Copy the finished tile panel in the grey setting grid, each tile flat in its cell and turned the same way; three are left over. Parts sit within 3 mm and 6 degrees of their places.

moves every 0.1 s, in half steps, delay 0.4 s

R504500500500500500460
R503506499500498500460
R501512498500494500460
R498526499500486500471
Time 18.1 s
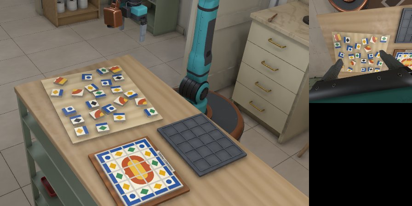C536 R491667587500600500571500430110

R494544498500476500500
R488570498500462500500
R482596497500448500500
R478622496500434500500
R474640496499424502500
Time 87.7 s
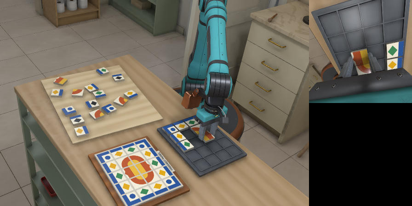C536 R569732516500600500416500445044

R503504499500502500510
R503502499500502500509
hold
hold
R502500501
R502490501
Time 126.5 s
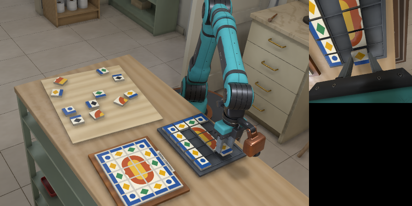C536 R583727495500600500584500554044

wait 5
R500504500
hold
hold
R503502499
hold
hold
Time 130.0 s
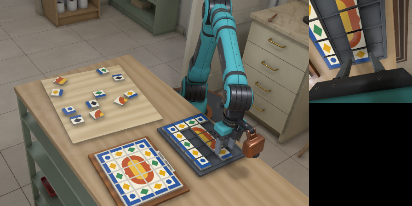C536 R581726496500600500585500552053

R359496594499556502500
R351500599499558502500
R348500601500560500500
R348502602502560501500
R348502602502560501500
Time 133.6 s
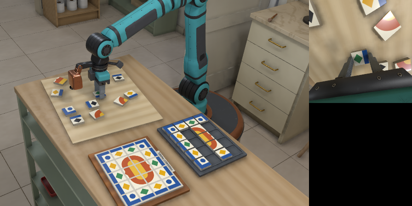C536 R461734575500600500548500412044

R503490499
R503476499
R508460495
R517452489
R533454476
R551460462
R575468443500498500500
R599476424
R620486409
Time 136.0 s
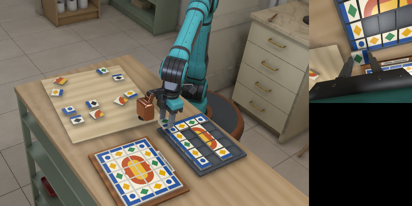C536 R536722517499600500552500415044

R607520416498498499500
R585524434
R558524456
R537520471
hold
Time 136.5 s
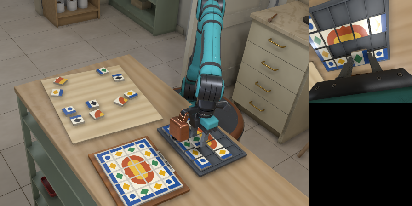C536 R563724496499600501554501416044

R511508493
R505502498
hold
hold
hold
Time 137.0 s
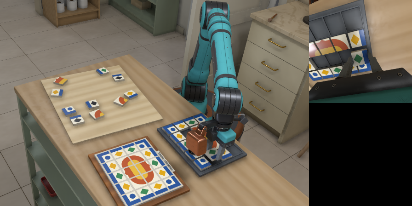C536 R573728488500600500554500416044

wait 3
R502512501
R502524501
R502530501
R503528499
R503520499
R503514499
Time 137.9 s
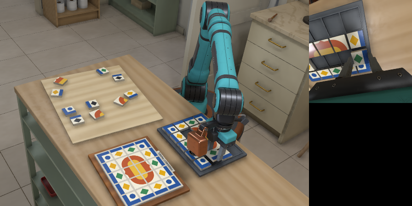C536 R573728488500600500554500416044

hold
hold
hold
hold
R502504501500500500510
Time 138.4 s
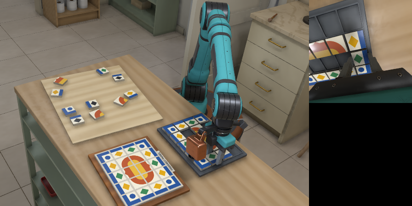C536 R573732488500600500554500416044

R502504501500500500509
R502502501
hold
R503498499
R503490499
R503478499
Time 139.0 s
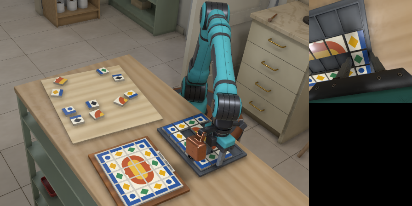C536 R573733488500600500554500416053

R497468503500502500500
R487462506500504500500
R469462514500510500500
R447466521500518500500
R419474533500526500500
R394482543502536501500
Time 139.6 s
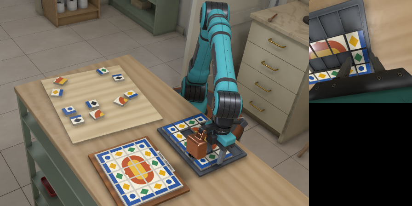C536 R572729488500600500554500416053

R371492553502542501500
R356496559502548501500
R346500561500550500500
R344500562499550502500
R343502564501550503500
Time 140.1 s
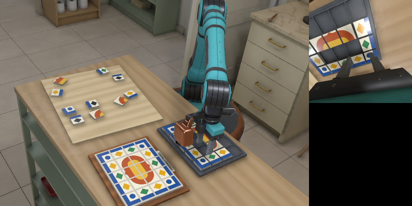C536 R558723494500600500540500408053

R343500564501552503500
R343502564501552503500
R341502564502552501500
R341502564501552503500
R341502564501552503500
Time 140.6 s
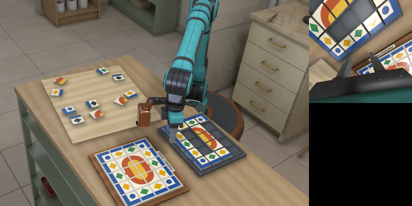C536 R527722506501600500507500400053

R343502564501552503500
R343502564499550502500
R341502564500550500500
R341502564500550500500
R341504564502552501500
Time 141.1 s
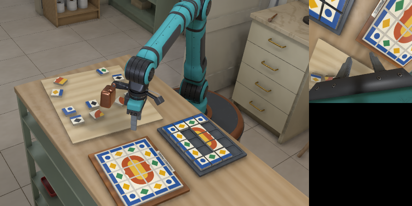C536 R495722519501600500471500404053

R343506564501552503500
R351510561501550503500
R361514556501544503500
R384520546501538503500
R407524535502530501500
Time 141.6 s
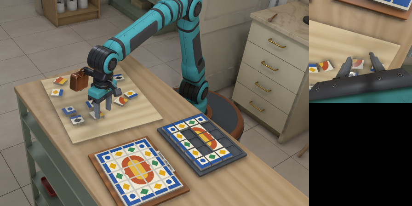C536 R463723531501600500439500421053

R439522526502520501500
R462520516500512500500
R482516508499506502500
R495512502
hold
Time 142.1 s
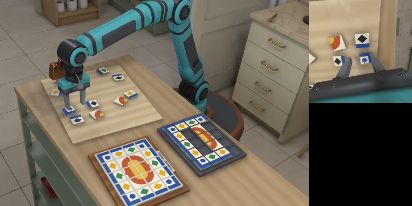C536 R438726541501600500419501441053

hold
hold
R503516499
R503528499
R502536501
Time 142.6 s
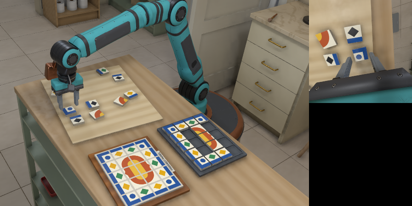C536 R434729543500600500417500444053

R502532501
R502522501
R503512499500500500482
hold
hold
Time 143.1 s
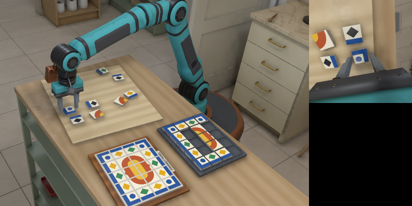C536 R434733543500600500417500444053

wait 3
R503488499
R504474500
R509458499
R519452496500496500500
R538454491500490500500
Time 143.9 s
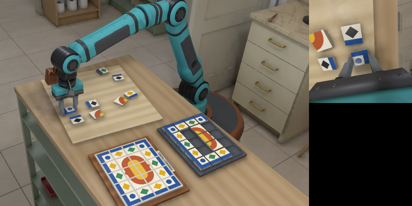C536 R434734543500600500417500444044

R560460484500484500500
R590468477502476501500
R616476469500468500500
R643488462500460500500
R659494460500456500500
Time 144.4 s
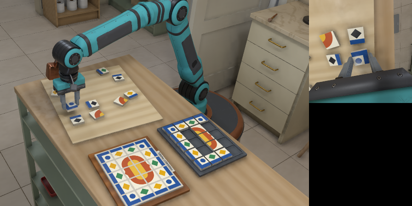C536 R439726541500600500420500440044

R666500458500454500500
R671500456500454500500
R671500456501454498500
R671500456501454498500
R671502456499454497500
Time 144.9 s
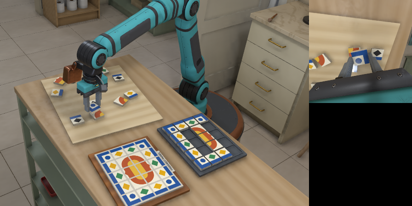C536 R465723535500600500438500422044

R671502456498454499500
R672502454498452499500
R672500454500452500500
R672502454501452498500
R671502456501454498500
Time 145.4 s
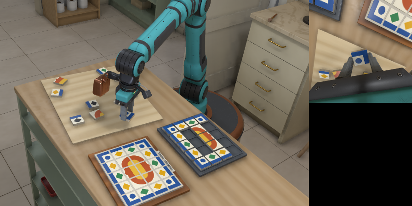C536 R499723526500600500466500406044

R671502456499454497500
R671500456499454497500
R672500454499454497500
R672502454501454498500
R672504454501452498500
